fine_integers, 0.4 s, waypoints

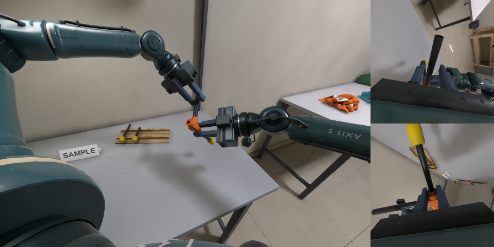R 429 150 180, -4 91 -42, -86 -25 -45, 22. L 498 187 251, 31 -56 -77, -8 -82 57, 35. Base. Camera 108 39 448, 73 36 -58, 44 -90 0
42863,14953,17978,-18154,9968,6924,2164,49796,18690,25131,24961,242,4323,3532,0,0,0

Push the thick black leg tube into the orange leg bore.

42881,14931,17981,-18027,10039,6857,0,49588,19128,25628,24965,224,4197,3233,-15,2,1
